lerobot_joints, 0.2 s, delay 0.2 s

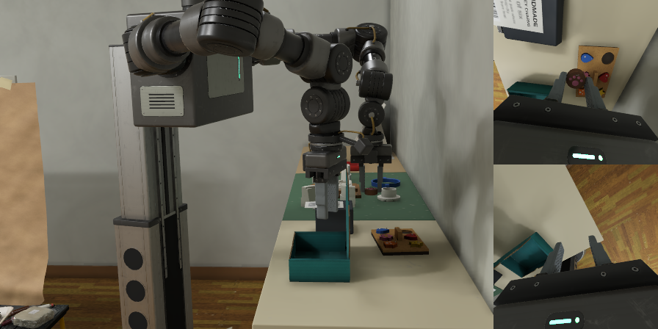R joints 99 41 -114 112 -70 0 -16, 479 -290 222, 0 1 -100, -7 -100 -1, 48. L joints 93 33 -121 113 -62 -9 -92, 451 245 149, 0 0 -100, 98 19 0, 35. Torso joints 863. Base. Camera 818 -1455 534, -40 90 -18, 92 39 -4
{"right_j1.pos": 99.4, "right_j2.pos": 40.8, "right_j3.pos": -114.5, "right_j4.pos": 111.9, "right_j5.pos": -70.0, "right_j6.pos": -0.2, "right_j7.pos": -16.5, "right_grip.pos": 44, "left_j1.pos": 92.6, "left_j2.pos": 33.0, "left_j3.pos": -120.9, "left_j4.pos": 112.5, "left_j5.pos": -61.6, "left_j6.pos": -8.7, "left_j7.pos": -92.5, "left_grip.pos": 31, "t1.pos": 863.3, "forward.pos": 0.0, "left.pos": 0.0, "turn_left.pos": 0.0}

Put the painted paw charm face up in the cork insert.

{"right_j1.pos": 100.2, "right_j2.pos": 40.8, "right_j3.pos": -114.7, "right_j4.pos": 112.3, "right_j5.pos": -70.1, "right_j6.pos": 0.4, "right_j7.pos": -16.2, "right_grip.pos": 44, "left_j1.pos": 85.6, "left_j2.pos": 30.8, "left_j3.pos": -123.1, "left_j4.pos": 87.2, "left_j5.pos": -54.1, "left_j6.pos": -2.3, "left_j7.pos": -103.2, "left_grip.pos": 0, "t1.pos": 858.2, "forward.pos": 0.0, "left.pos": 0.0, "turn_left.pos": 0.0}
